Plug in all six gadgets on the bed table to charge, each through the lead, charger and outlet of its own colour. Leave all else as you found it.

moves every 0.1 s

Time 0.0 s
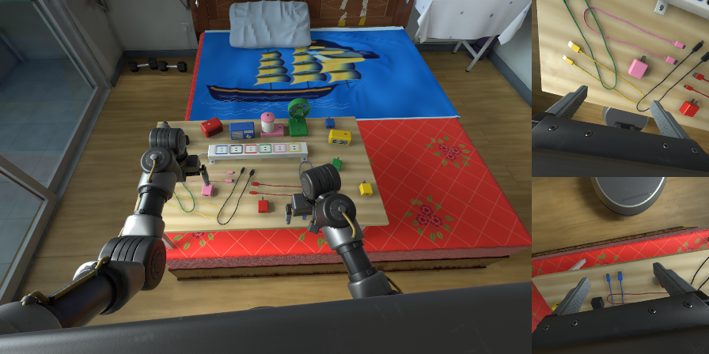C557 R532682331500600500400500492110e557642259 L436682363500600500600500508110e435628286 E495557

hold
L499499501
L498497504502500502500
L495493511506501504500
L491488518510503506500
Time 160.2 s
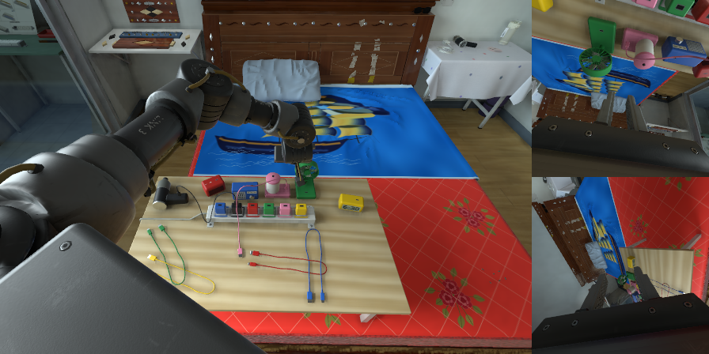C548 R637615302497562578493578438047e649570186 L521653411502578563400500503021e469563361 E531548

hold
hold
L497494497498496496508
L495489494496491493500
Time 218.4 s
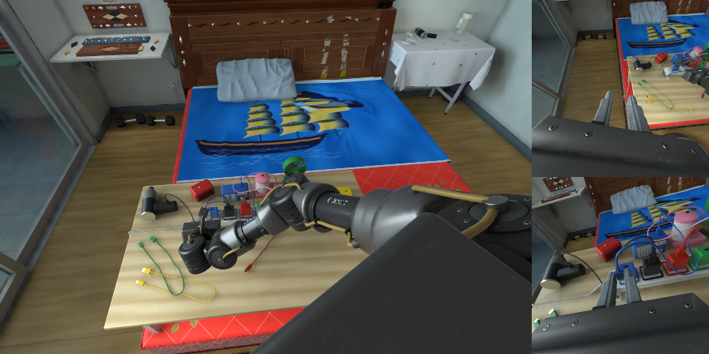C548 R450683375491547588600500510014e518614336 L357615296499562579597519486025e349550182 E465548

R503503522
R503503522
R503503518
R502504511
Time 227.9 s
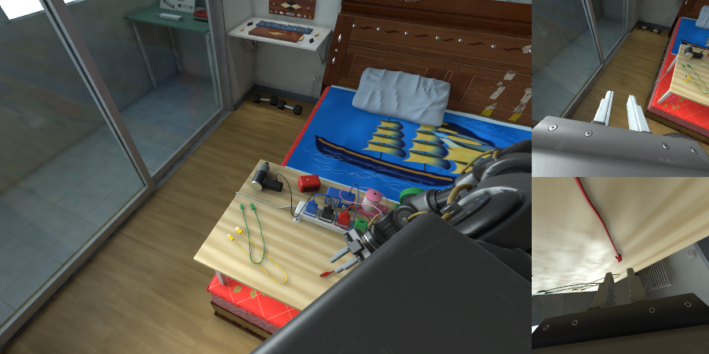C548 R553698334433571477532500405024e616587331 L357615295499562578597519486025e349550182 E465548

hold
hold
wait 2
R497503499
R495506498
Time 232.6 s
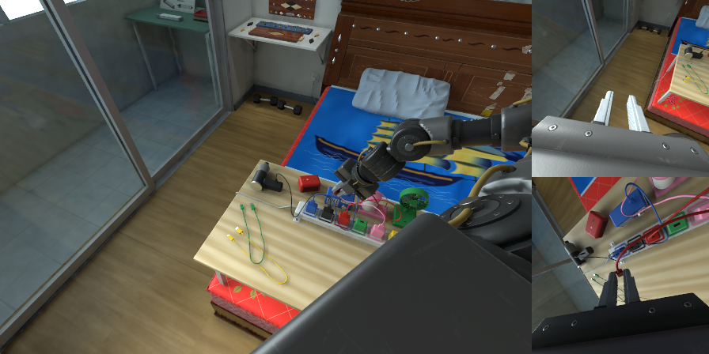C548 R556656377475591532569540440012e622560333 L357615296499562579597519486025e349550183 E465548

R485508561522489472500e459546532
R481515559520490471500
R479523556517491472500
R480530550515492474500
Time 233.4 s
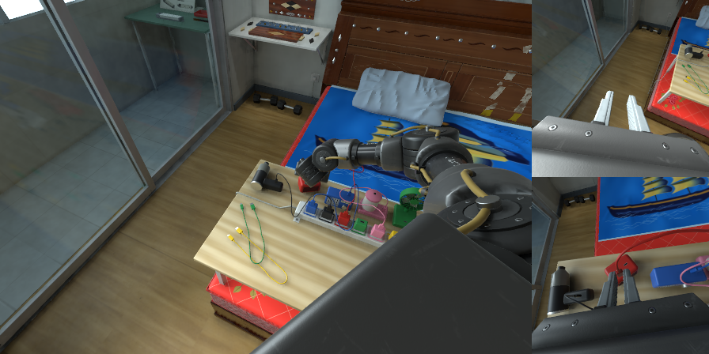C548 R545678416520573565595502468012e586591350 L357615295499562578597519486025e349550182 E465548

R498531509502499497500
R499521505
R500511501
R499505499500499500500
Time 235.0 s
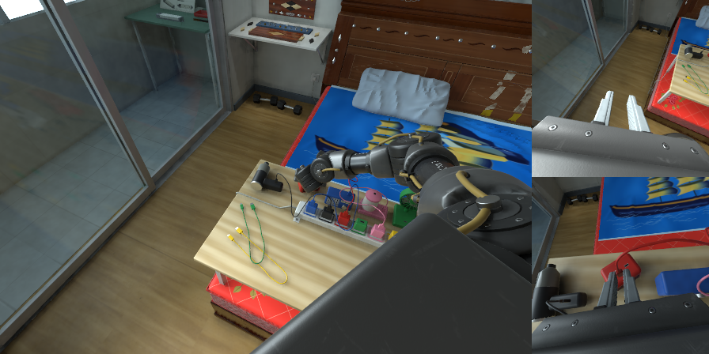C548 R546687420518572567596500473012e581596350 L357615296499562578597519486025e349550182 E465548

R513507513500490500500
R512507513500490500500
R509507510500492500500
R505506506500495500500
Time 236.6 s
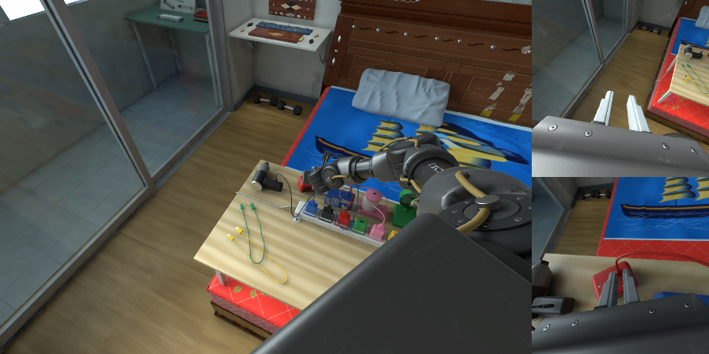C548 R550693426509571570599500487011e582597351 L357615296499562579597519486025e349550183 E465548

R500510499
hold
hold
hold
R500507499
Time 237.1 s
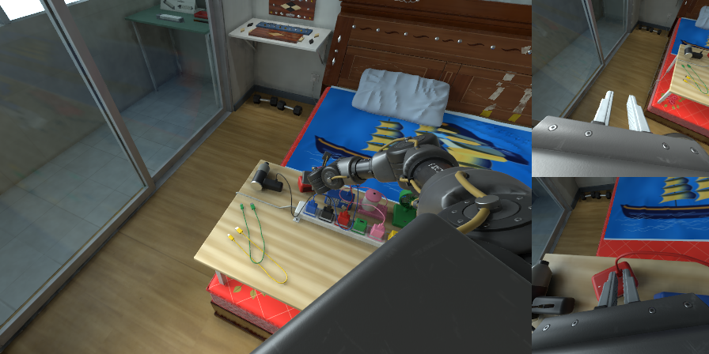C548 R550693426509570570599500487011e582597350 L357615296499562579597519486025e349550183 E465548

R500504499
R500501499
R500499499498499500500
R500498499501495500500
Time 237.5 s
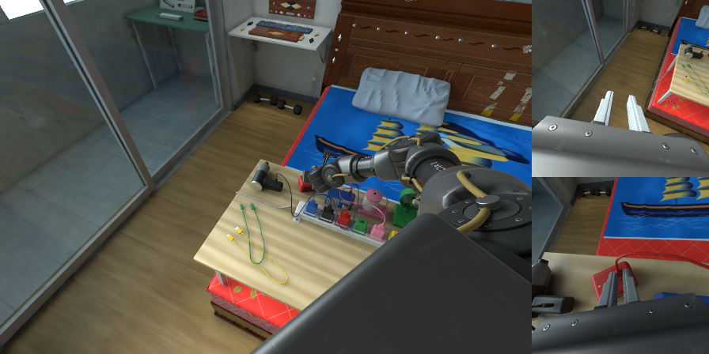C548 R550692425509572569599500488011e582596349 L357615295499562578597519486025e349550182 E465548

R500497499503490500500
R501497499504487501500
R501498499504486500500
R501500500504488500500
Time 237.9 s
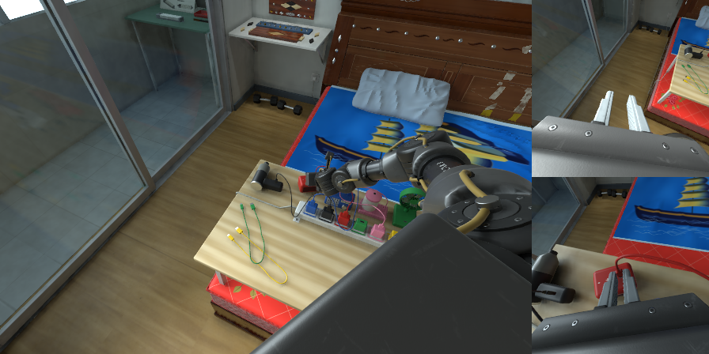C548 R550691425496568573600500505011e586595349 L357615296499562579597519486025e349550182 E465548

R501500500503491500500
hold
hold
R499499500
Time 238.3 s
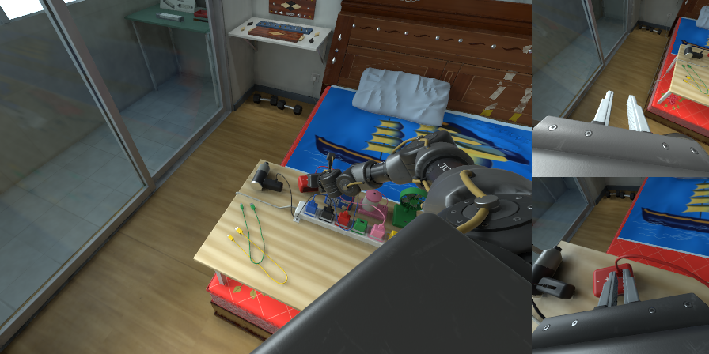C548 R551692425492567574599500511011e588594348 L357615296499562578597519486025e349550182 E465548

hold
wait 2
R500499500500501500500
R499498500500503500500
hold
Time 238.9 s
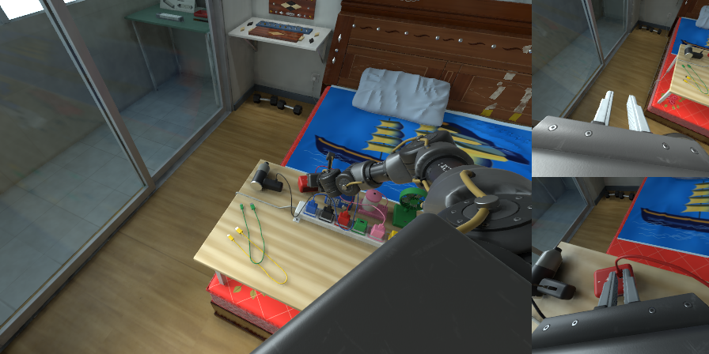C548 R550691425493567574600500509011e588594348 L357615296499562578597519486025e349550182 E465548

R499500500500502500500
R500503500
R500506499
R500507499
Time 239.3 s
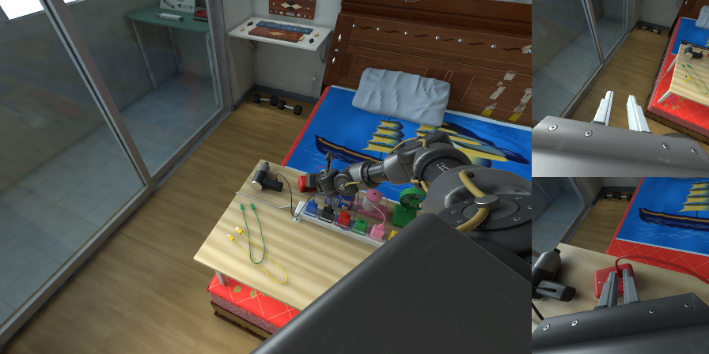C548 R550692425495567574600500507011e587595348 L357615296499562578597519486025e349550182 E465548

R500506500
hold
hold
hold
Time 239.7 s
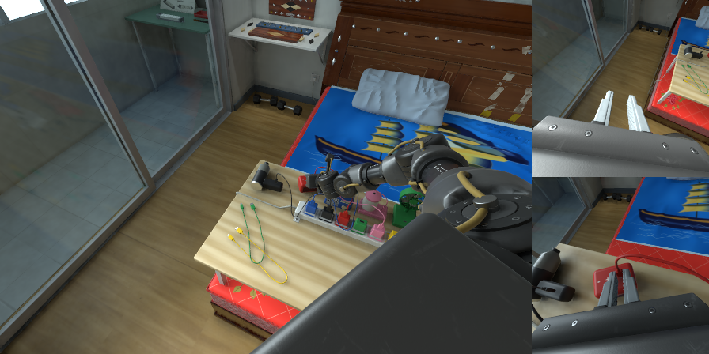C548 R550692426495566575600500507011e586596349 L357615296499562579597519486025e349550183 E465548

hold
R500508500
R500510500
R500511499
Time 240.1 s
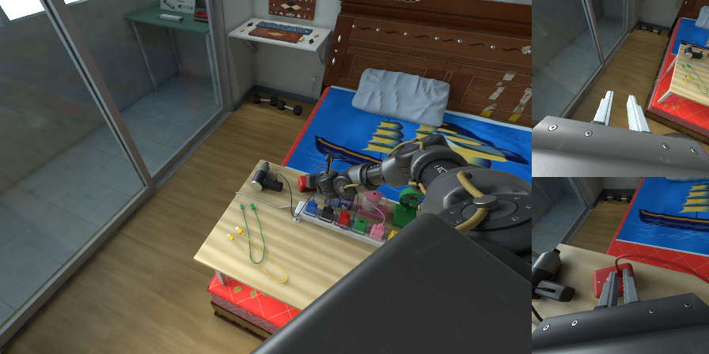C548 R550692426495565575600500507011e586597349 L357615296499562579597519486025e349550183 E465548

hold
hold
hold
hold
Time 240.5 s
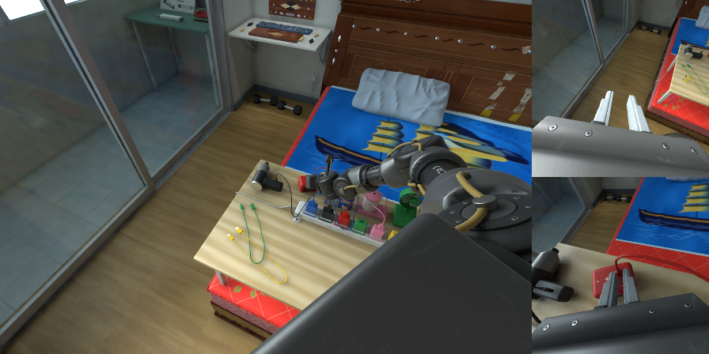C548 R550694425495566575600500507011e586597348 L357615296499562579597519486025e349550183 E465548

hold
hold
R499506499
R499507499
R499508499
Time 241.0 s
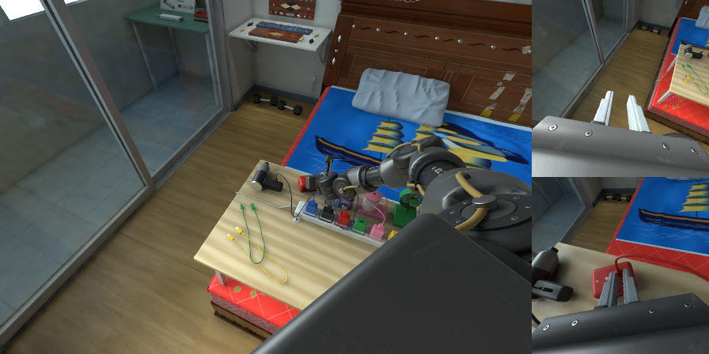C548 R550694426495566575600500507011e585597348 L357615296499562579597519486025e349550183 E465548

R499509499
hold
hold
R499510500
hold
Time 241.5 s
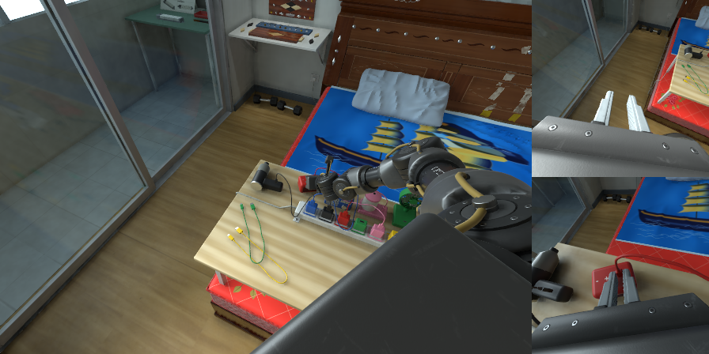C548 R550694426495565576600500507011e585598348 L357615296499562579597519486025e349550183 E465548

hold
hold
R500507499
R500504499
hold
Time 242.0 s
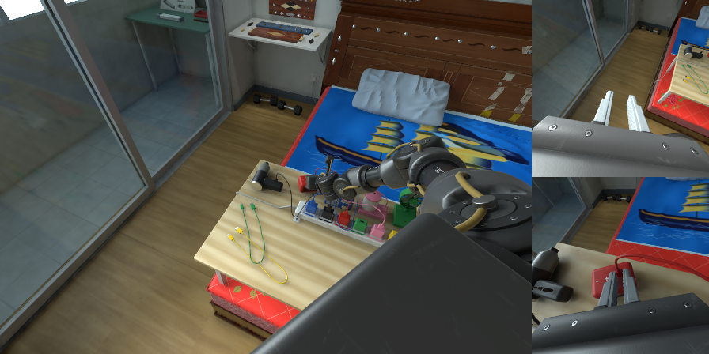C548 R550694426495565576600500507011e586597348 L357615296499562579597519486025e349550183 E465548

R499504499498500500511
hold
hold
R500501501
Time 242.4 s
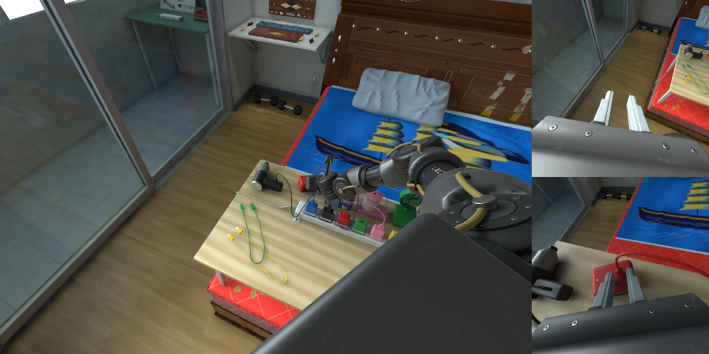C548 R550695425495567574600500507022e585597348 L357615296499562579597519486025e349550182 E465548

hold
R501498498
R501495495
R501488491
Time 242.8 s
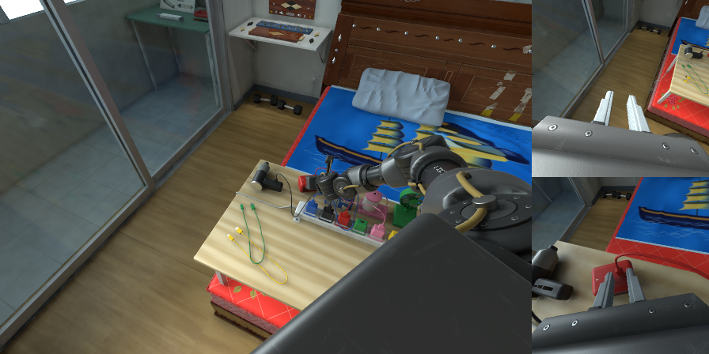C548 R550694424495567574600500507022e586596348 L357615296499562578597519486025e349550182 E465548

R501483487
R502478486
R501476486
R501480489
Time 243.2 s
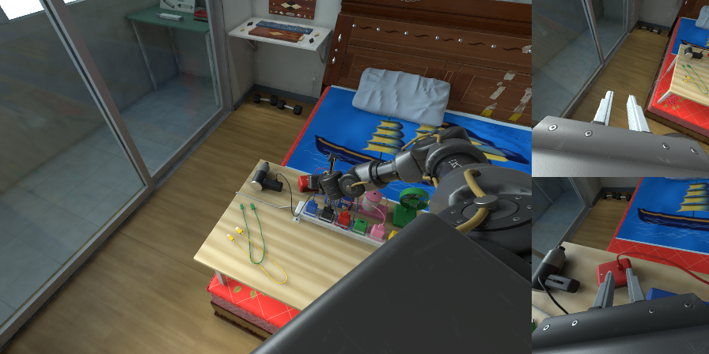C548 R551686419495567574600500507022e594590347 L357615296499562579597519486025e349550182 E465548

R500486492
R500494497
hold
R500500500
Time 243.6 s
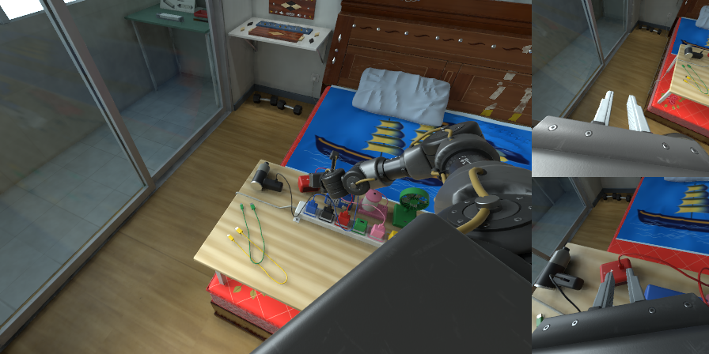C548 R551682417495567574600500507022e596587347 L357615296499562578597519486025e349550182 E465548

hold
hold
R496493501500500501503
R491485502498501503500
R480476501492504511500
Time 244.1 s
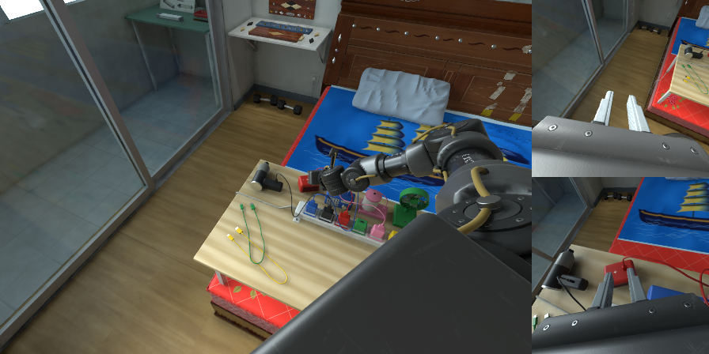C548 R548679417494568573600503506025e597586347 L357615296499562578597519486025e349550182 E465548

R471473496485508519500
R464478489480511525500
R461487482477514526500
R462496477475516525500e491496507
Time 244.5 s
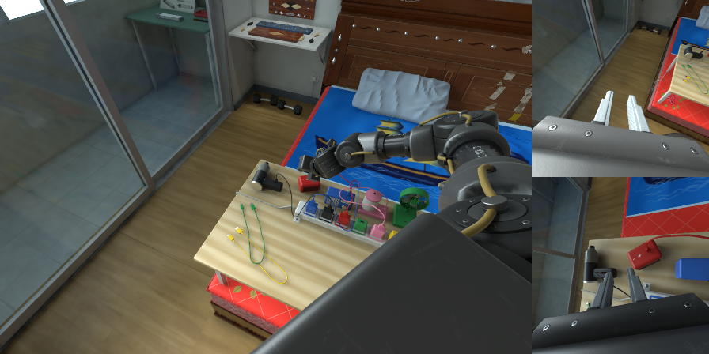C548 R534671412479581555593535485025e598581349 L357615296499562579597519486025e349550182 E465548

R462500476475518523500
R464504475476521521500
R463506474476523520500
R464508473477525519500
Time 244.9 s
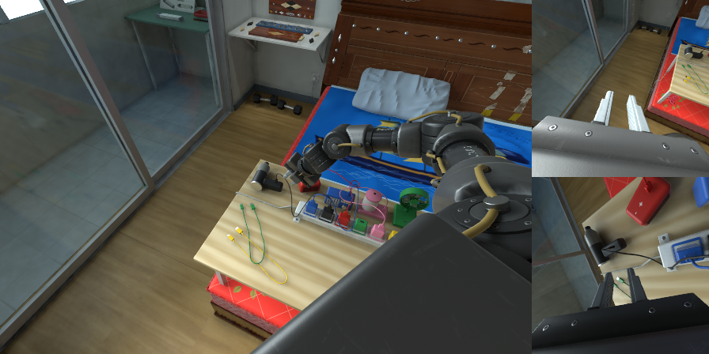C548 R520673403467587536570548447025e593583351 L357615296499562578597519486025e349550182 E465548

R465509473479526518500
R465510472480528517500
R466511473482529516500
R465513472484531516500
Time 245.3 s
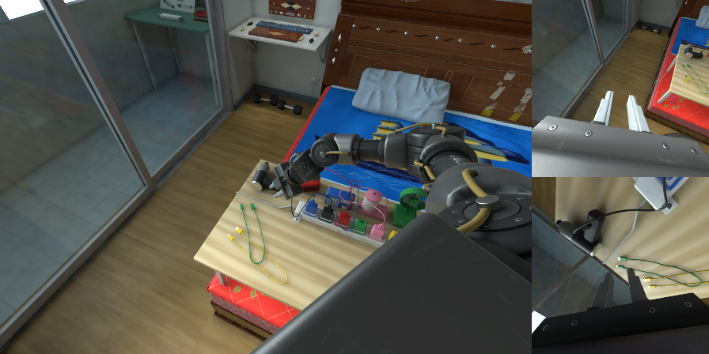C548 R506677392459587528531542415025e588590350 L357615296499562578597519486025e349550182 E465548

R466514473486531516500e490523492
R467514473487532516500
R467514473488532516500
R466517471490533517500
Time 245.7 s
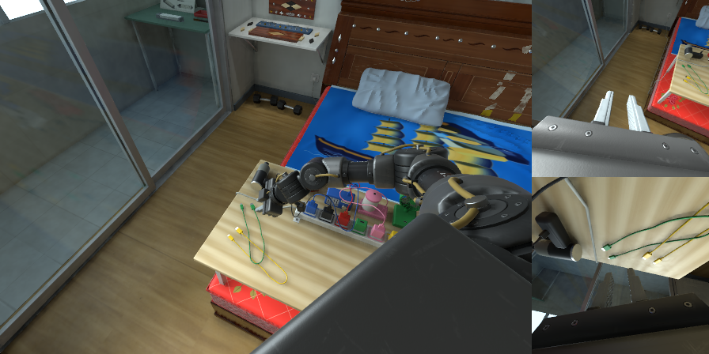C548 R494682383454583531489530405025e584601346 L357615296499562578597519486025e349550182 E465548

R466519472492533517500
R466522469492533519500
R467523468493531519500
R472524469495525516500e480540467
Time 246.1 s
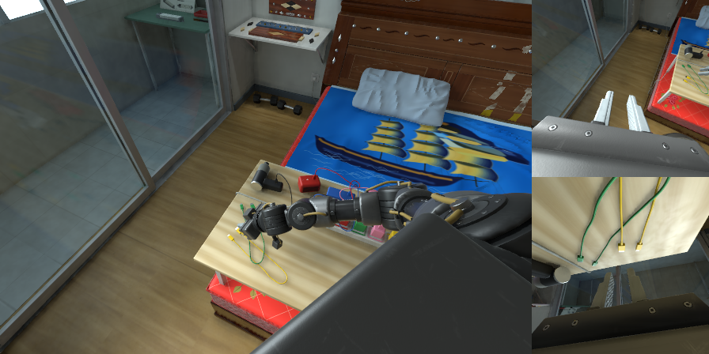C548 R479692369451574545439508421025e577618335 L357615296499562578597519486025e349550182 E465548

R478523473497518512500e480531472
R486518480499511507500
R491512487500505504500
R496506494
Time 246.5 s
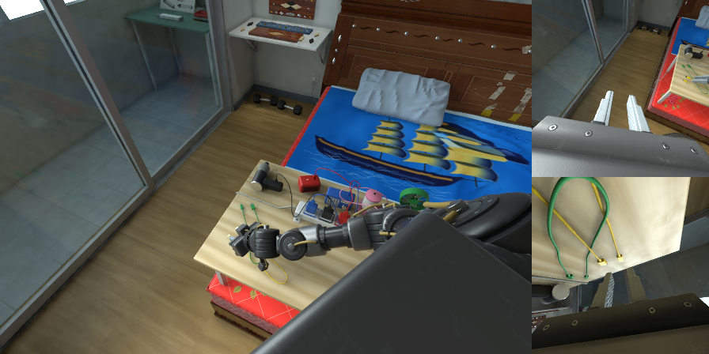C548 R474698362451571550429500430025e571627326 L357615296499562579597519486025e349550182 E465548

hold
hold
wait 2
R498503502
R496506504
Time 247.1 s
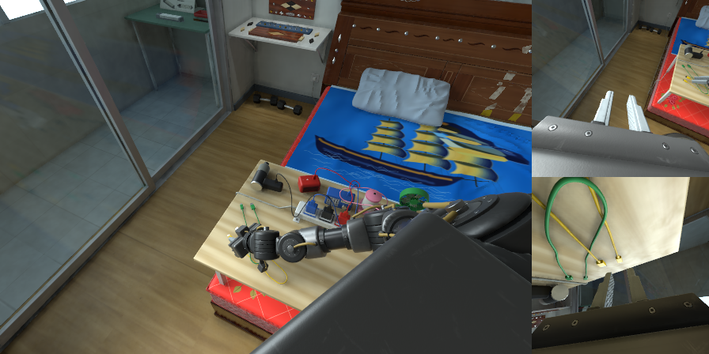C548 R473699362450571551429500430025e570628326 L357615296499562578597519486025e349550182 E465548

R493511505
R493514507
R493515506
R494513505
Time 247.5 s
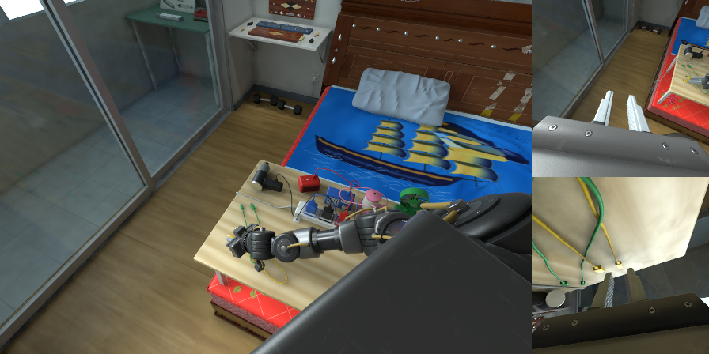C548 R470704365450570551429500430025e565629325 L357615296499562578597519486025e349550182 E465548

R496510503
R498508503
R499506502
R500505501
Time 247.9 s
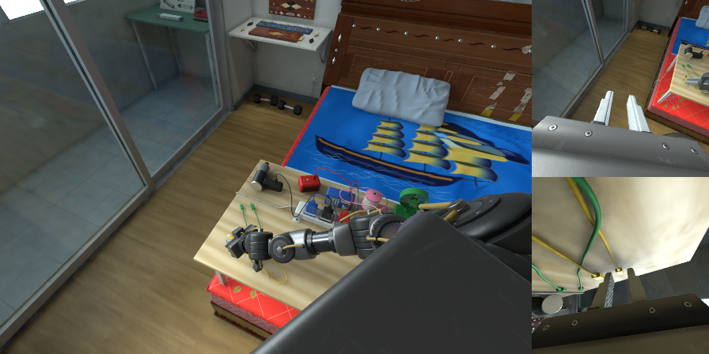C548 R469707366450570551429500430025e562630324 L357615296499562578597519486025e349550182 E465548

hold
hold
hold
R500500500500500500475
hold
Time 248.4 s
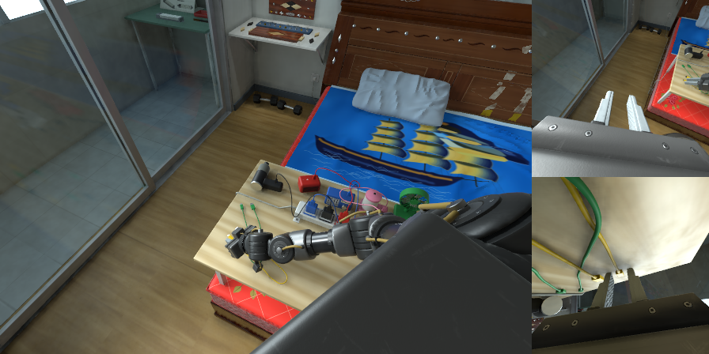C548 R469708366450570551429500430025e562631324 L357615296499562579597519486025e349550182 E465548

hold
hold
hold
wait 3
R501496495499499500500
